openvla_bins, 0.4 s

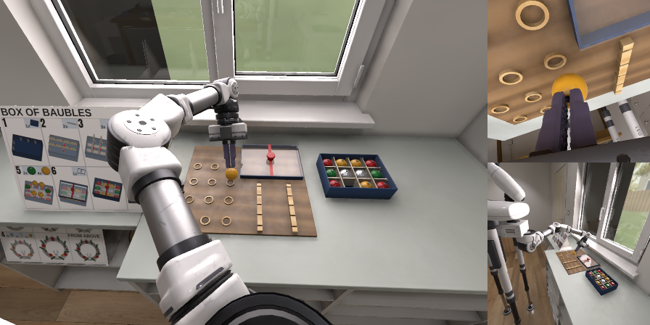R -41 4 674, 7 99 10, 99 -5 -13, 5. Base. Head 16 45. Camera 560, 0 -71 -71

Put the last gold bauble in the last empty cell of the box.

187 117 105 168 122 130 16 128 128 128 128 128
